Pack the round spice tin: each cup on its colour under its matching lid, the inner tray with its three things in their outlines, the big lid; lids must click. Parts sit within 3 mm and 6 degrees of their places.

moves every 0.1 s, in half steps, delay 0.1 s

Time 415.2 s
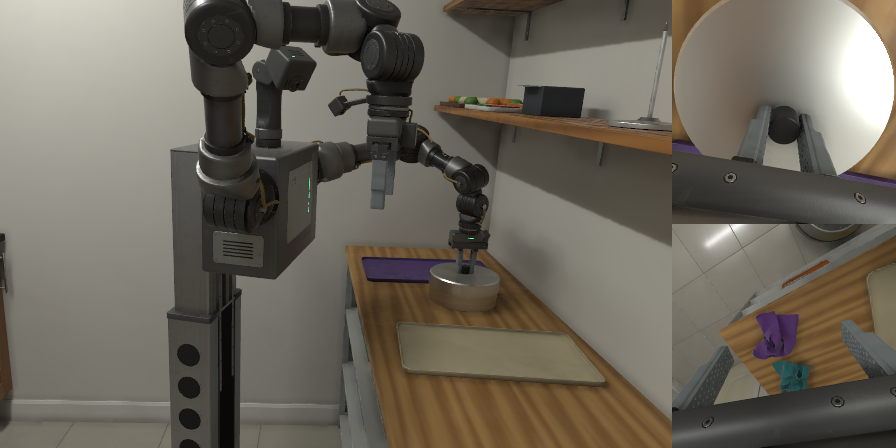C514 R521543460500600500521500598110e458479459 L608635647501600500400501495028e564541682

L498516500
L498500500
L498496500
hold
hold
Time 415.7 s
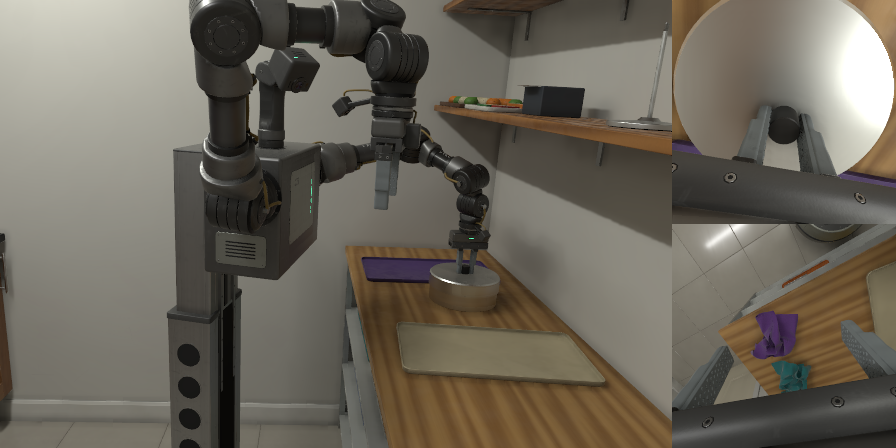C514 R522544461500600500521500598110e458479460 L608635647500600500400500495027e564540682

hold
hold
L498496498500502500519
hold
hold
hold
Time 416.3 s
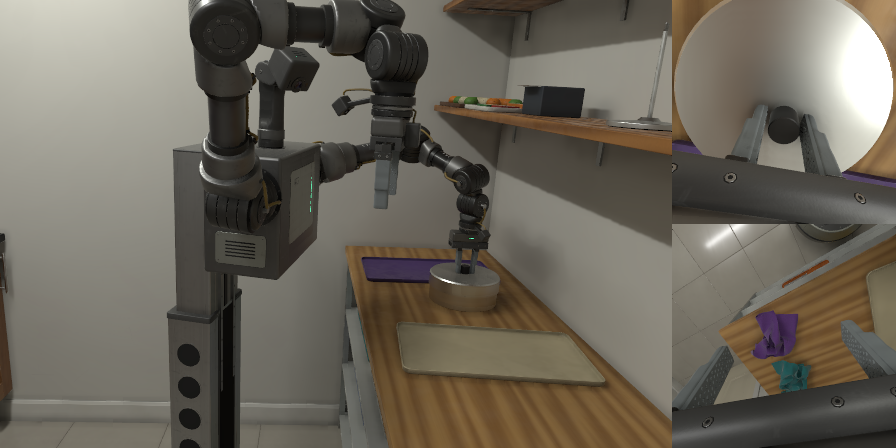C514 R522543460500600500521500598110e458479460 L608634647500600500400500495046e564540682

L500488502
L502464502
L490436500
L468414497
L438416495
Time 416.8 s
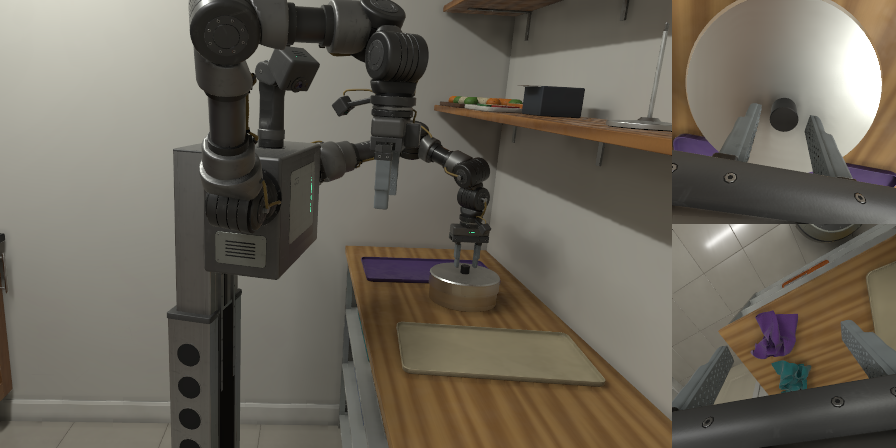C514 R522544461500600500521500598110e458479459 L607626647500600500400500495046e561534684

L412432494
L400454494e457470545
L400468494e459466537
L412482494e465468527
L430494494e476480519
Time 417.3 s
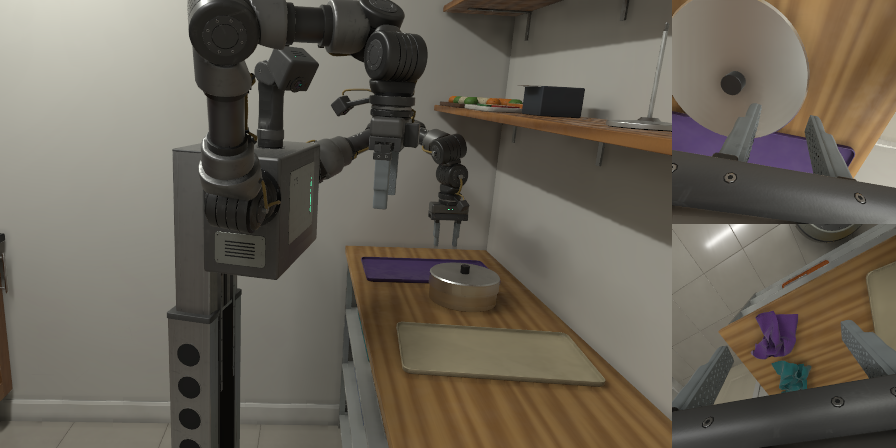C514 R522543461500600500521500598110e458479459 L586612646501600500400501495046e551525694

L456500495
L480502498
hold
hold
hold
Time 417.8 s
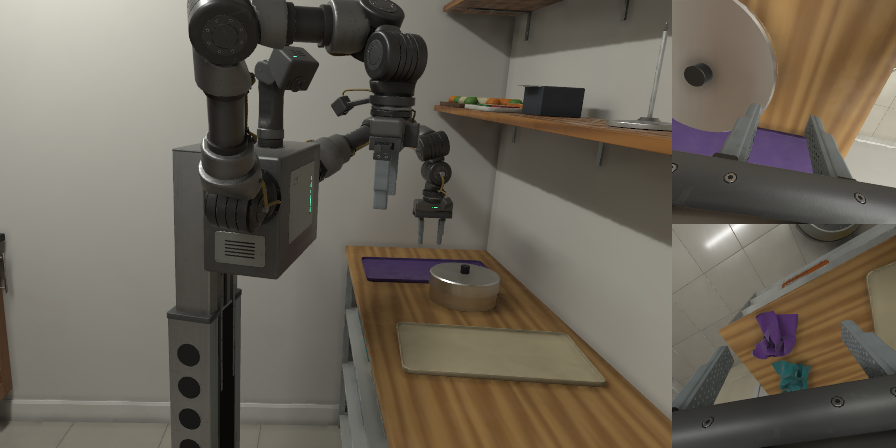C514 R522543460500600500521500598110e458479459 L578612645500600500400500495046e549525696

hold
hold
hold
hold
hold
